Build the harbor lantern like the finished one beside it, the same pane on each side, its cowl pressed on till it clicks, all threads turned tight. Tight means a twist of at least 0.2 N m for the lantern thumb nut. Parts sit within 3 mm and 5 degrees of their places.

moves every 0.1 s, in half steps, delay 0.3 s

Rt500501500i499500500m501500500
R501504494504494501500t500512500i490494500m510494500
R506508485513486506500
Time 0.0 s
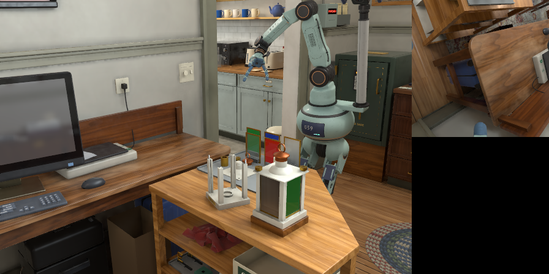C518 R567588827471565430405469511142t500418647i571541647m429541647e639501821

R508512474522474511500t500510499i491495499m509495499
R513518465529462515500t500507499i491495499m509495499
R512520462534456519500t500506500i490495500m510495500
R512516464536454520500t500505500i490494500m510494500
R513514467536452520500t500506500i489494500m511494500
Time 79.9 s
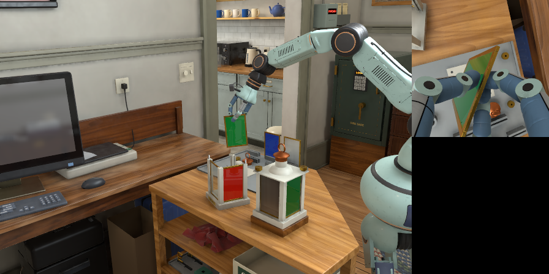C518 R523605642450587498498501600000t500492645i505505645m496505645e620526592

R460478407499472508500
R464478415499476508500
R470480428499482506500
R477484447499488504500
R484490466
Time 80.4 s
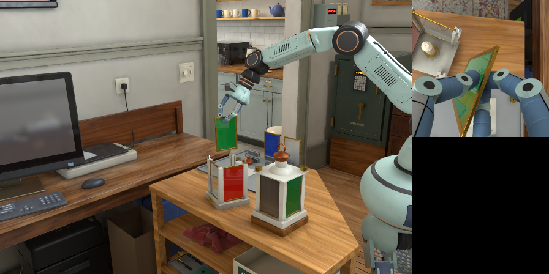C518 R511599614447583483469500595000t500492645i505505645m496505645e616525582

R493494483500498500500
R499498494500498500500
hold
R500500502
R500500502
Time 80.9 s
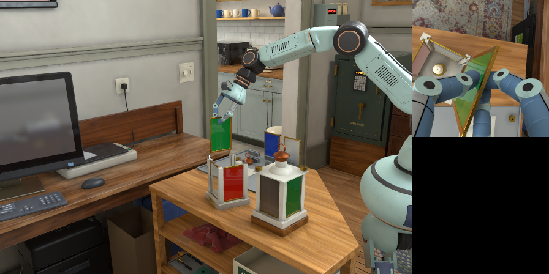C518 R508597605447582480464500593000t500492645i505505645m496505645e615524578

R502508500500506500500
R504518499500510500500
R502520500
R502518500500502500500
R500512500
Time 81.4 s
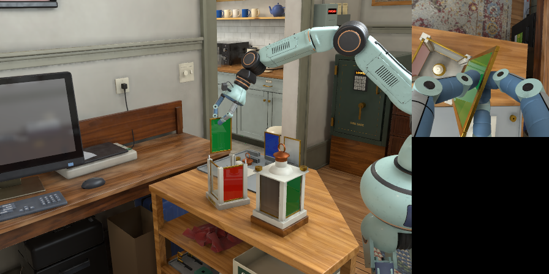C518 R508598605446582481466500594000t500492645i505505645m496505645e616524578

hold
hold
hold
hold
R500502500
R500506500
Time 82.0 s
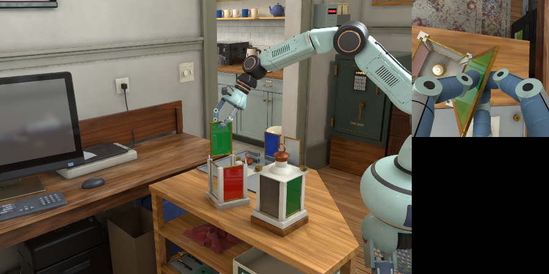C518 R508602605446582482468500595000t500492645i505505645m496505645e615524578

R500510500
R500512500
R500514500
hold
hold
hold
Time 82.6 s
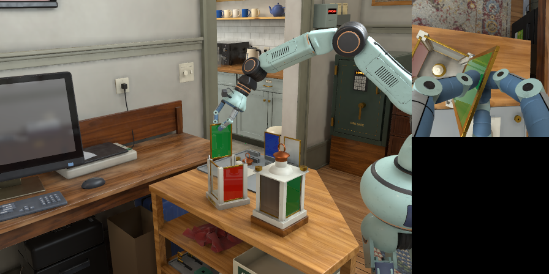C518 R508604605446582482468500595000t500492645i505505645m496505645e615525578

R502512502
R502528502
R500544500
R500556498
R500564500
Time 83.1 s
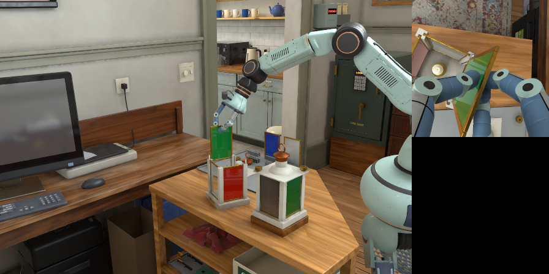C518 R508606606446582482468500595000t500492645i505505645m496505645e614525578

R500566500
R500566500
R502564500
R502556500
R502550500
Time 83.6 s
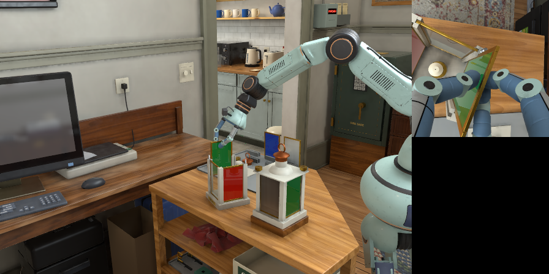C518 R508623606446582482468500595000t500492645i505505645m496505645e610530580

R502538500
R502524500
R502516500
R502514500t500530477i466479464m534478462
R502508500t500511494i486491491m514491490
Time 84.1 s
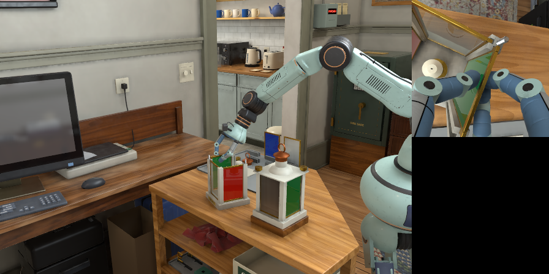C518 R508636606445582482468500595000t500492645i505505645m496505645e606537582

Rt500499500i501500500m499500500
R500502500t500497500i502501500m498501500
Rt500495500i503502500m496502500
Rt500491500i507503500m491503500
Rt500491501i508503501m490503501
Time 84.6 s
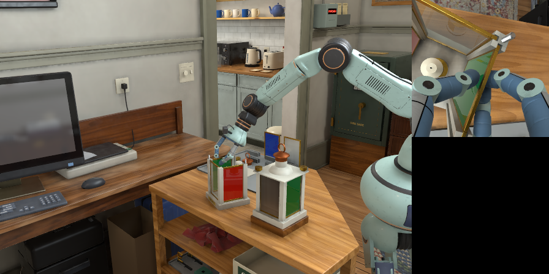C518 R508638606445582482468500595004t500489646i508507646m494507646e605538582

Rt500495501m491502501
R500496500t500499501m496501501
R500484500
R500470500t500497500i504502500m496502500
R502464502t500496500i504502500
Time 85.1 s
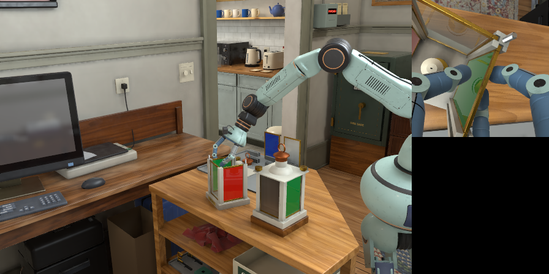C518 R508638606445582482468500595022t500480647i516510646m484510647e605538582

R505466507500502498500
R517472519499506496500
R532480535499510494500
R549482553497516492500
R564482567496522490500
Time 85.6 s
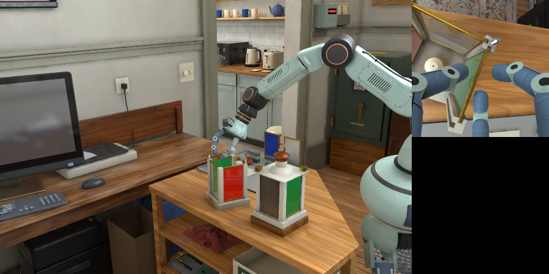C518 R510630608446582483470501595030t500477647i519512646m480512647e608533581

R571484571496526488500
R573488573496530487500
R575490573495534485500
R575490573498534486500
R575492571500536486500
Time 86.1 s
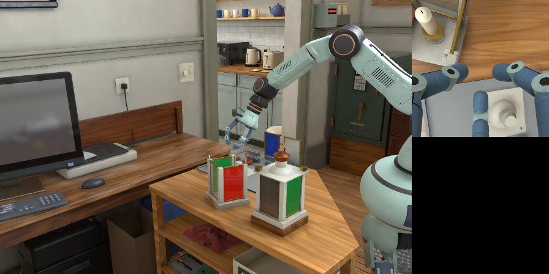C518 R524626623450586489488505599031t500477647i520512646m480512647e615528585

R577494572498538486500
R577494572500538488500
R578496570500540490500
R580498568501540492500
R580500566503538491500
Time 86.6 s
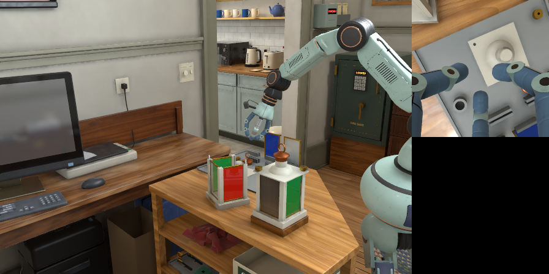C518 R547624645460592503525507596031t500477647i520512646m480512647e625521591

R580502566503536491500
R583504563503536493500
R587508559503534495500
R587512550503530495500
R581518537504526497500
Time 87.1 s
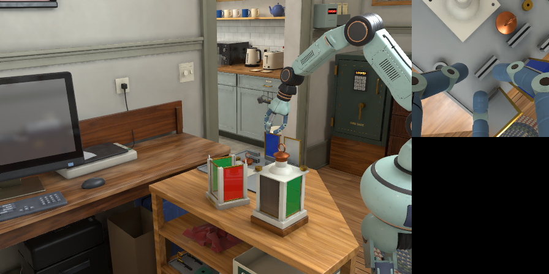C518 R567624662469594515555504583031t500477647i520512646m480512647e632518595

R573522522504520497500
R552520508504514497500
R532518499502508498500
R515510495
R506504497500502500500
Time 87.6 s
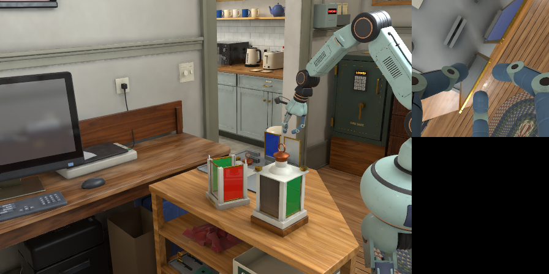C518 R589628672476594524574501568031t500477647i520512646m480512647e639516599

hold
hold
R496514501
R494528503
R496538503
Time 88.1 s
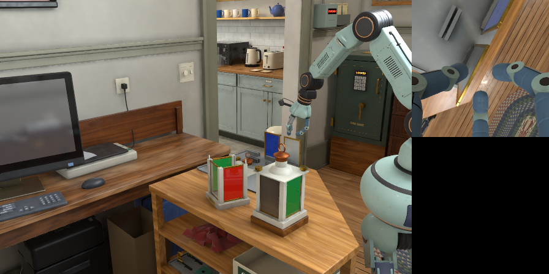C518 R592630672477594526576500566031t500477647i520512646m480512647e641515599

R498542500
R500538500
R500530500
R500516500
hold
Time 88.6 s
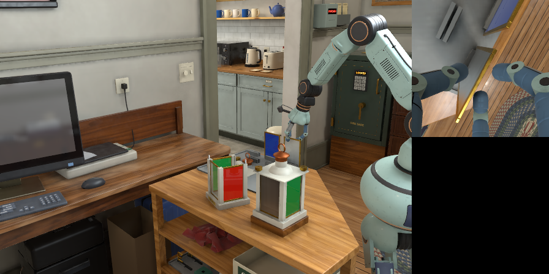C518 R591639672478594525576500566031t500477647i520512646m480512647e638519602

R500500500
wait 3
Rt500505500i496497500m505497500
hold
Rt500506500m505497500
Rt500505500i496498500m505497500
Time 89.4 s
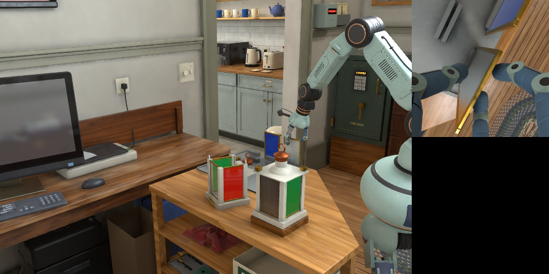C518 R591642672477594526575500566029t500478647i519511646m481512647e636521604

Rt500505500i496498500m505497500
Rt500505500i496498500m505497500
Rt500505500i496497500m505497500
Rt500505500i496497500m505497500
Ri496497500m505496499
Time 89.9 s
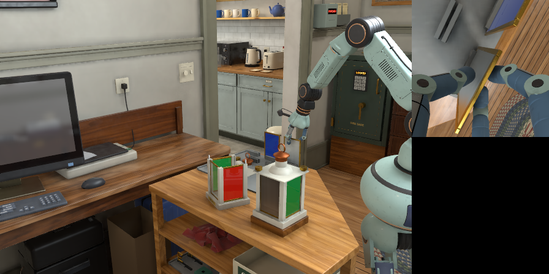C518 R591642672477594526575500566014t500486647i514508647m488508647e636521604

Rt500500499i499500500m506496499
Rt500517490i480489486m520487485
Rt500533476i465479466m535478464
Rt500541464i459476447m541475443
Ri460476449m540475445
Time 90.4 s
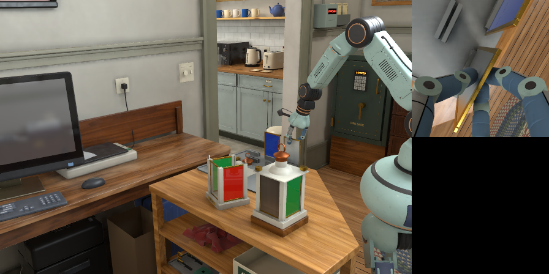C518 R591642672477594526575500566005t500488647i509506647m494505648e636521604

Rt500539466
Ri461476450
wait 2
R500482500
R498464498
R498456498
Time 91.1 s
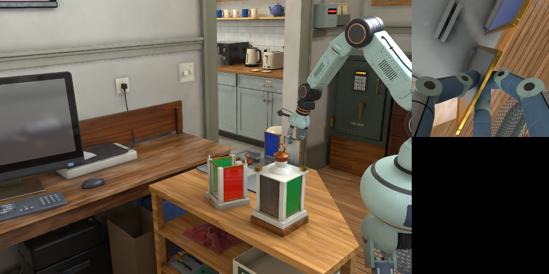C518 R591642672478594526576500566000t500492645i506505644m497505645e636521604

R497454494500500500500
R485454484500502500500
R473454470500504500500
R456452453500506500500
R443448438500508500500
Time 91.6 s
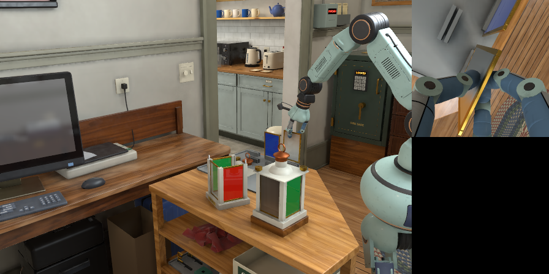C518 R591632671478594526576500565000t500492645i506505644m497505645e639516598

R434450430500508500500
R431456426498510500500
R428462423498512500500
R426464421500512500500
R426468421500512500500
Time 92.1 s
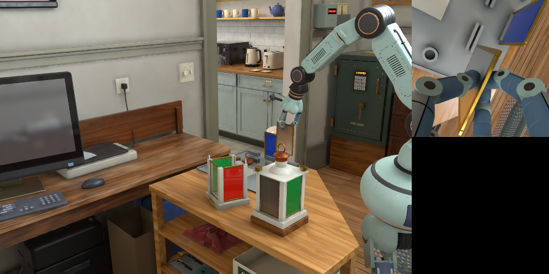C518 R577619657480594528580500560000t500492645i506505644m497505645e637511584

R426468421498512500500
R426472423498512500500
R426472423500512500500
R426474421500512502500
R426474419500512502500
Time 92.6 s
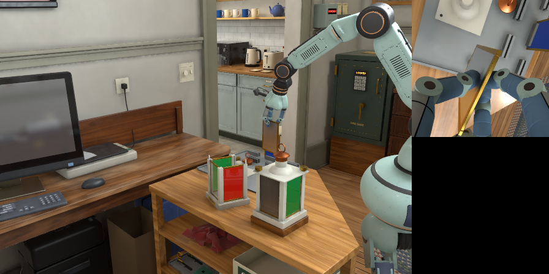C518 R557610635483594529586500550000t500492645i506505644m497505645e631511572

R428474421498510500500t500538467
R428472423498508500500
R433474428500508500500
R441474439500508502500
R456480455
